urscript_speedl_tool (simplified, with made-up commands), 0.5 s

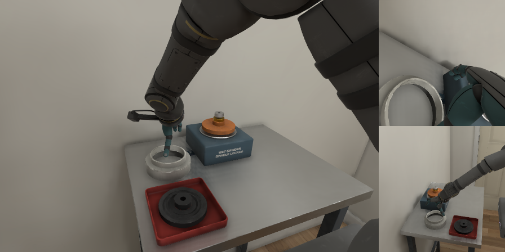R -45 297 538, 1 100 5, 15 -5 99, 81, tips 12 -30 90, 18 109 91, 3 110 91. Base. Camera 374, 1 41 91, 100 -2 0

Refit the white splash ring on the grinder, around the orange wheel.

speedl(in_tool([0.008, -0.008, 0.012, -0.01, 0.00, 0.01]), a=5)
rq_move(0)
set_thumb([0.000, 0.000, 0.000])
set_index([0.000, 0.000, 0.000])
set_middle([0.000, 0.000, 0.000])
set_base([0.000, 0.000, 0.000])
